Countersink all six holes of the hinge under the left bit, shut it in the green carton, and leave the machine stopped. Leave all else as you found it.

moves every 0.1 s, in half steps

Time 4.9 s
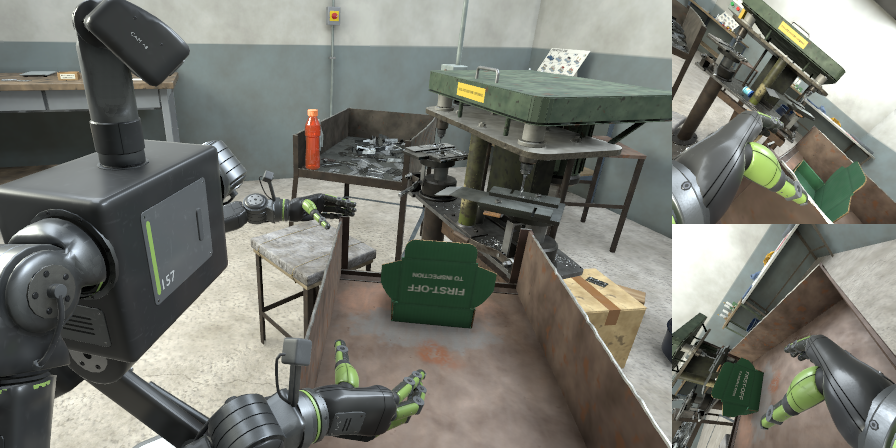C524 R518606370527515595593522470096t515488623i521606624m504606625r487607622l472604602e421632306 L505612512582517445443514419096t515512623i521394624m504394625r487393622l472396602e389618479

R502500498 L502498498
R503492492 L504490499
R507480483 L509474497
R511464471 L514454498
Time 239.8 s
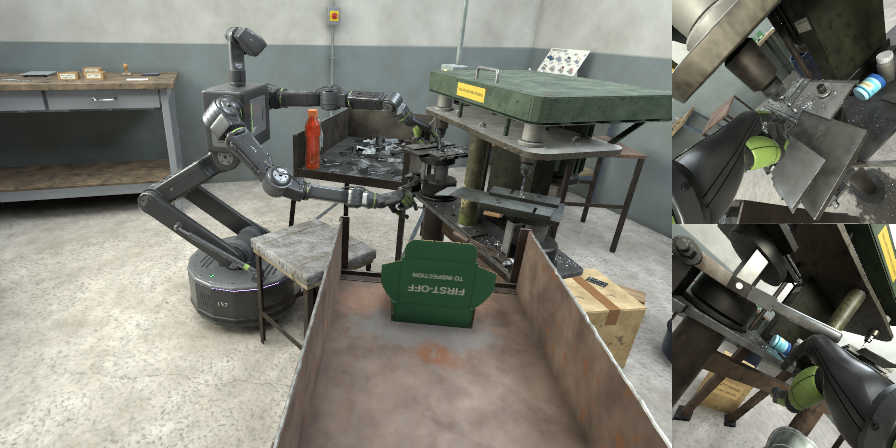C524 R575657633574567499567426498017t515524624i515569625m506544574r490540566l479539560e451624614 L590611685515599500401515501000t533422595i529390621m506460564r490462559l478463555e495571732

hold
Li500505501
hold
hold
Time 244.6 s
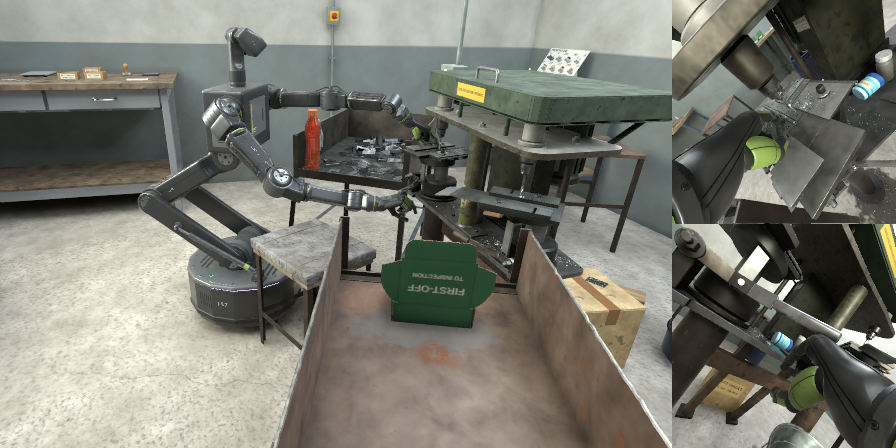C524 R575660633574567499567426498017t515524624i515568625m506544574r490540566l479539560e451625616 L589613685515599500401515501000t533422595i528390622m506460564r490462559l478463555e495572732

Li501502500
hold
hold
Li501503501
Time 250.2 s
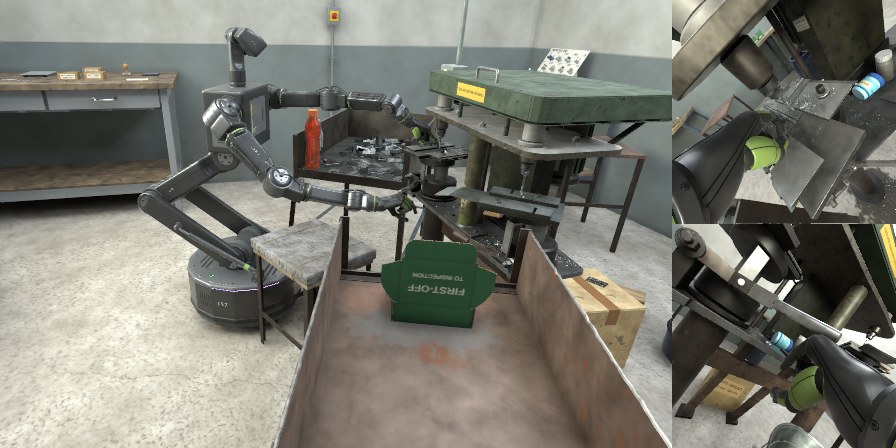C524 R575660633574567499567426498017t515524624i515568625m506544574r490540566l479539560e451625616 L589613685515599500401515501000t533422595i529390621m506460564r490462559l478463555e495572732

hold
hold
hold
hold
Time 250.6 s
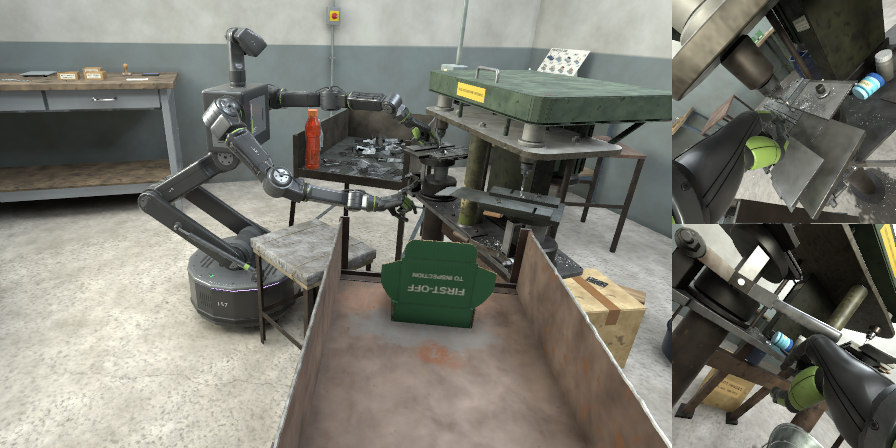C524 R575660632574567499567426498017t515524624i515568625m506544574r490540566l479539560e451625616 L589613685515599500401515501000t533422595i529390621m506460564r490462559l478463555e495572732

hold
hold
hold
Li500502501
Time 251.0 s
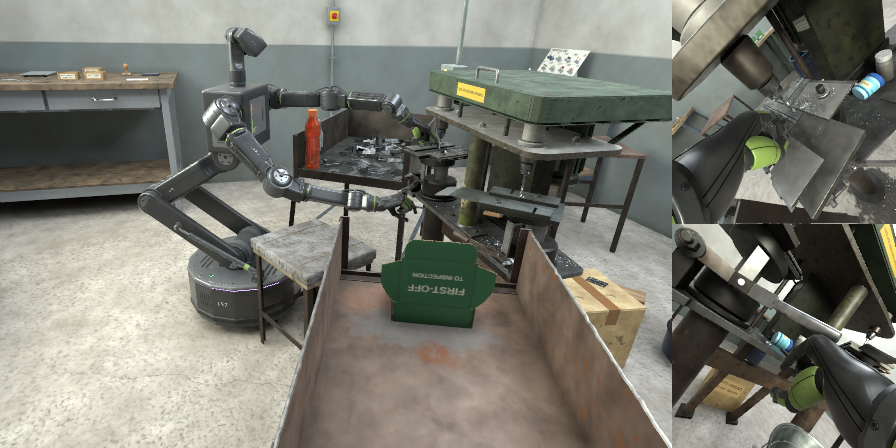C524 R575660632574567499567426498017t515524624i515568625m506544574r490540566l479539560e451625616 L589613685515599500401515501000t533422595i529390621m506460564r490462559l478463555e495572732

hold
hold
hold
hold
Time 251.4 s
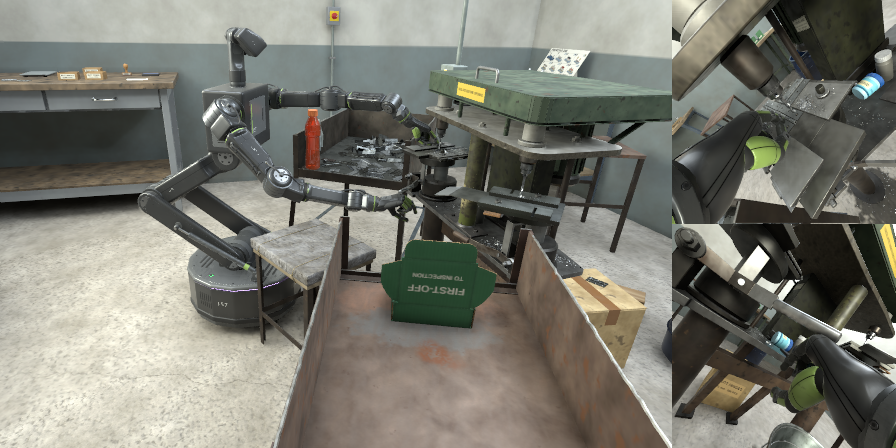C524 R575660632574567499567426498017t515524624i515568625m506544574r490540566l479539560e451625616 L589613685515599500401515501000t533422595i529390621m506460564r490462559l478463555e495572732

hold
Li501503500
hold
hold
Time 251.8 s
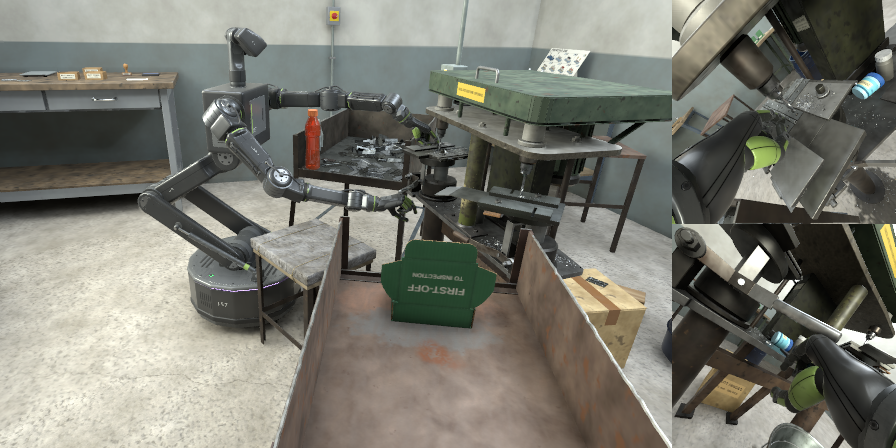C524 R575660632574567499567426498017t515524624i515568625m506544574r490540566l479539560e451625616 L590613685515599500401515501000t533422595i529390621m506460564r490462559l478463555e495572732

Li500504501
hold
hold
Li500504502
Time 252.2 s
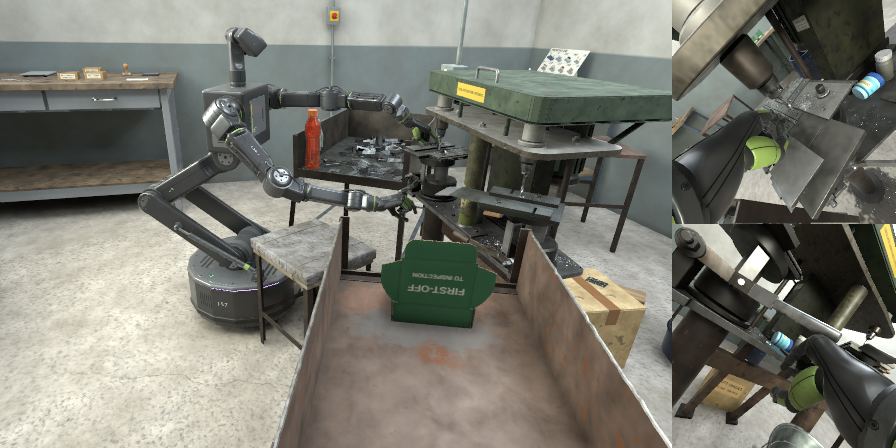C524 R575660633574567499567426498017t515524624i515568625m506544574r490540566l479539560e451625616 L590613685515599500401515501000t533422595i529390621m506460564r490462559l478463555e495572732

hold
hold
Li500504502
L492500501
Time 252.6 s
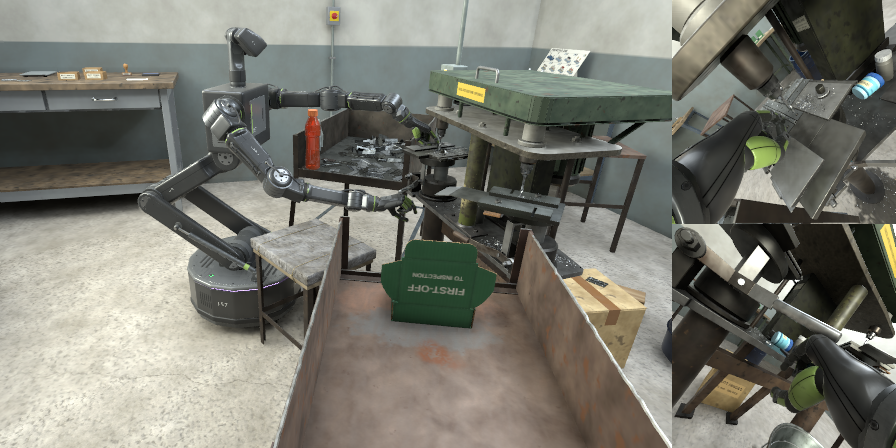C524 R575660632574567499567426498017t515524624i515568625m506544574r490540566l479539560e451625616 L590613685515599500401515501000t533422595i529390621m506460564r490462559l478463555e495572732

hold
Li500503501
R502472502 L491500505
R502466502 L489498504i501502501
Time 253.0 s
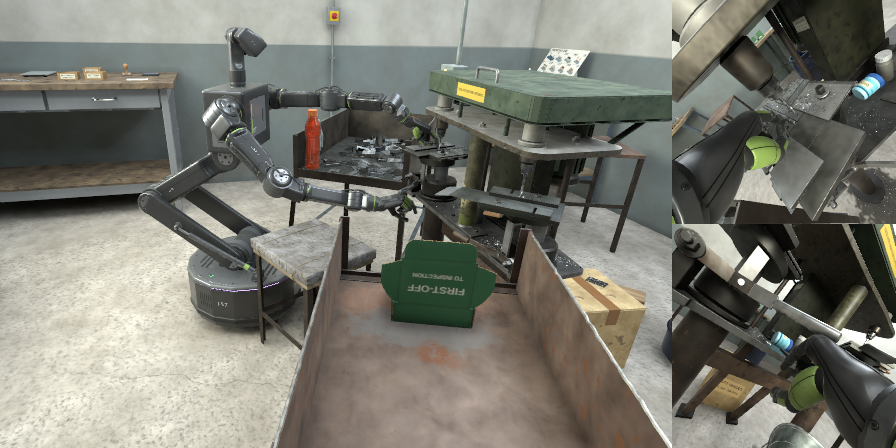C524 R575660633574567499567426498017t515524624i515568625m506544574r490540566l479539560e451625616 L590612685515599500401515501000t533422595i528391622m506460564r490462559l478463555e495572731

R502460502 L489496504
R502458502 L489496504
R502458502 L489494504
R502460502 Li501502501
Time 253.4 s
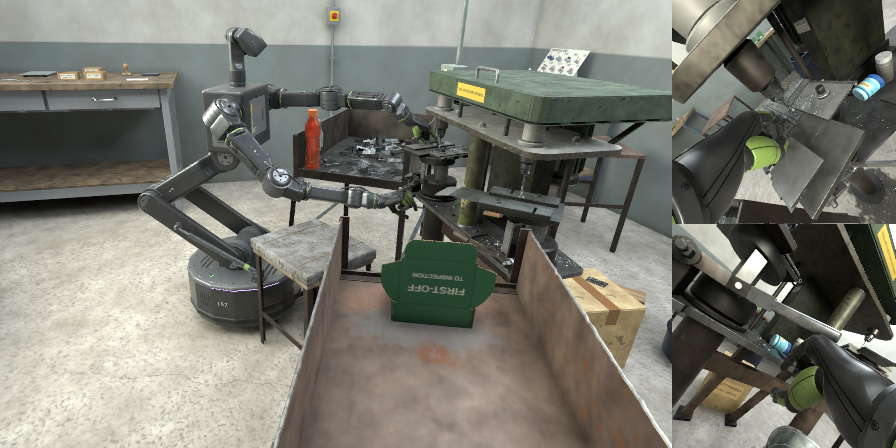C524 R575657633574567499567426498017t515524624i515568625m506544574r490540566l479539560e451625614 L590611685515599500401515501000t533422595i529390622m506460564r490462559l478463555e495571732

R502460500 L491496505
R502460500 L491496503
R502458500 L489496502i501501500
R502458500 L489496502
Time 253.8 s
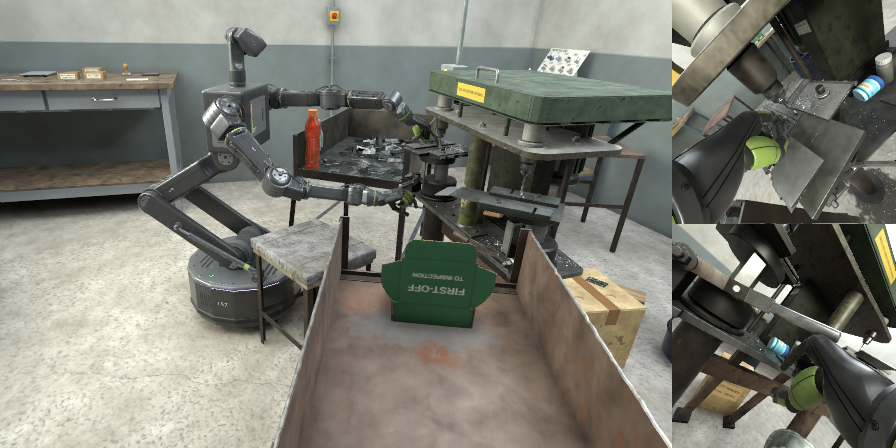C524 R575654633575566499566425498017t515524624i515568625m506544574r490540566l479539560e451624613 L590610685515599500401515501000t533422595i529390622m506460564r490462559l478463555e495571732

R502460500
R502462500 Li501502500
R502462500
hold
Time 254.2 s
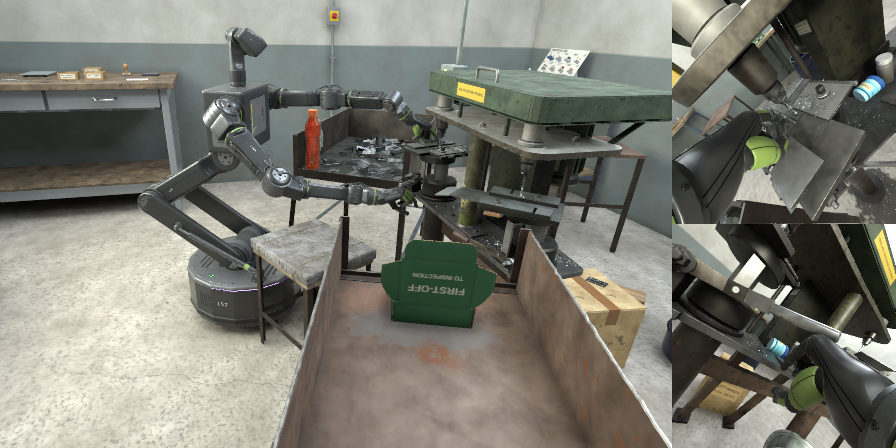C524 R575654633575567499567425498017t515524624i515568625m506544574r490540566l479539560e451623612 L590610685515599500401515501000t533422595i529390621m506460564r490462559l478463555e495570731

R502470500 L489500504i501502501
R502478500i499501501 L489502504i501503501
R502488500 L489506504
R500500500 L489510502i500502501
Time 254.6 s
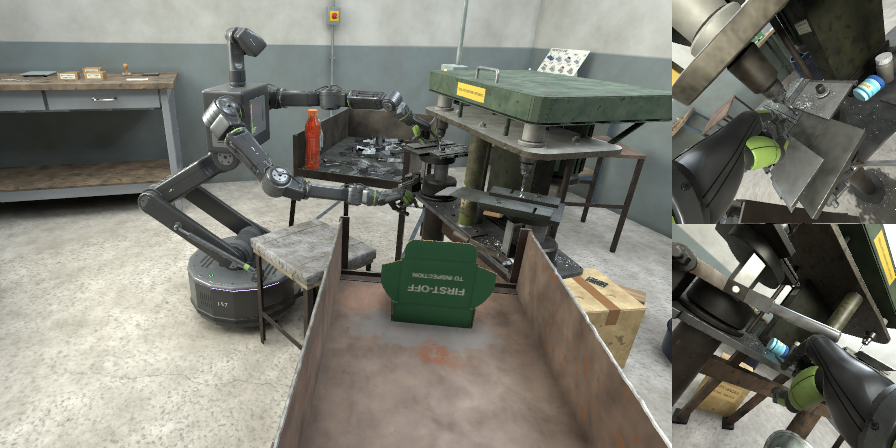C524 R575655633575566499566425498017t515524624i515570626m506544574r490540566l479539560e451624613 L589611685515599500401515501000t533422595i529390621m506460564r490462559l478463555e495571732

R500506500i500499500 L491512503i500503502
R500506500 L491510503
R500498502 L491508503
R500490502
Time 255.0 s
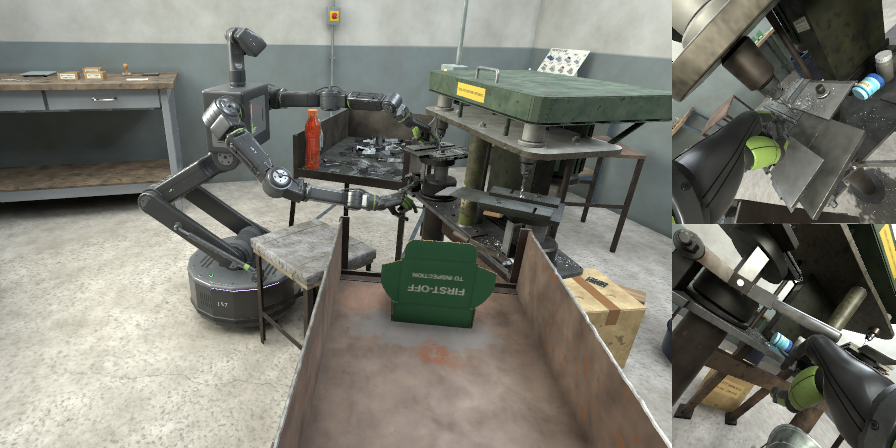C524 R575660632574567499567426498017t515524624i515569626m506544574r490540566l479539560e451626616 L590612685515599500401515501000t533422595i529390622m506460564r490462559l478463555e495572732

R502484502 Li500502501
hold
hold
Li501501500
